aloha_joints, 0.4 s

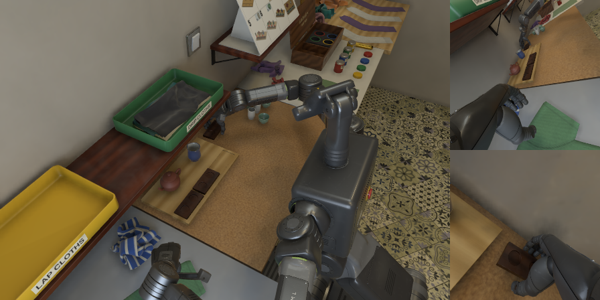R joints 87 52 -85 94 54 -58 50, 617 -267 16, 2 0 -100, 100 2 2, 69, tips 15 6 124, 21 89 125, 4 90 125, -12 90 122, -28 91 109. L joints 70 108 -63 117 132 -56 -57, 349 393 124, 6 -8 -99, -56 82 -10, 46, tips 15 -16 124, 21 -77 125, 4 -78 125, -13 -78 122, -28 -80 109. Torso joints 174. Base. Camera 13 690 1047, 35 -60 -72, -87 -49 0
[1.226, 1.888, -1.100, 2.046, 2.307, -0.985, -1.001, 0.48, 0.015, -0.016, 0.124, 0.021, -0.077, 0.125, 0.004, -0.078, 0.125, -0.013, -0.078, 0.122, -0.028, -0.080, 0.109, 1.524, 0.913, -1.489, 1.640, 0.936, -1.011, 0.875, 0.72, 0.015, 0.006, 0.124, 0.021, 0.089, 0.125, 0.004, 0.090, 0.125, -0.012, 0.090, 0.122, -0.028, 0.091, 0.109, 0.174, 0.000, 0.000, 0.000]

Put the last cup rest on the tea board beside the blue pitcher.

[1.226, 1.888, -1.100, 2.046, 2.307, -0.985, -1.001, 0.48, 0.015, -0.017, 0.124, 0.021, -0.077, 0.125, 0.004, -0.077, 0.125, -0.013, -0.078, 0.122, -0.028, -0.080, 0.109, 1.525, 0.913, -1.489, 1.640, 0.936, -1.011, 0.875, 0.62, 0.015, 0.009, 0.124, 0.021, 0.084, 0.125, 0.004, 0.084, 0.125, -0.012, 0.085, 0.122, -0.028, 0.087, 0.109, 0.174, 0.000, 0.000, 0.000]
